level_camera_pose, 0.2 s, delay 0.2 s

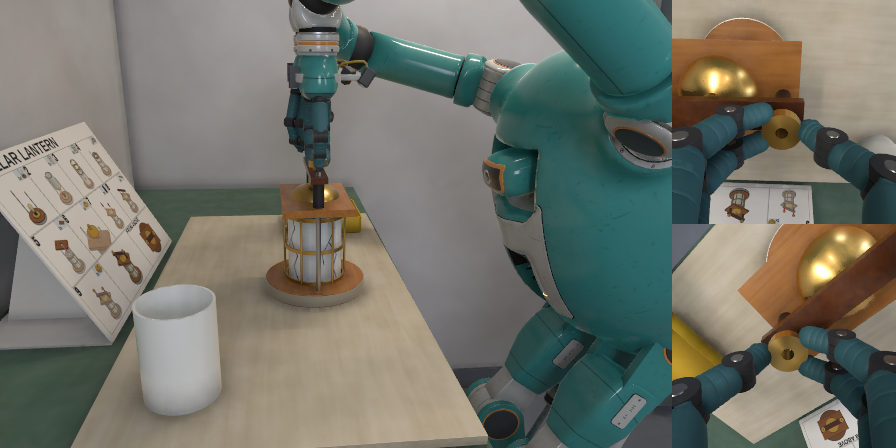R -40 150 904, 0 100 1, -51 1 -86, 17, tips 0 -17 144, 12 18 146, -12 17 146. L -24 150 767, 1 100 0, 9 0 -100, 17, tips 0 18 144, 12 -16 146, -12 -17 146. Base. Camera 403, 0 31 95, 100 -1 0
R490537476500600501449501414017t500500500i500500500m500500500 L494537442501600500509500400017t500500500i500500500m500500500 B500500500

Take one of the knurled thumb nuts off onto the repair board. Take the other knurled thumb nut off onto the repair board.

R490536476500600500449500414003t500521491i500481492m500483493 L494536442500600500509500400003t500481491i500515494m500518492
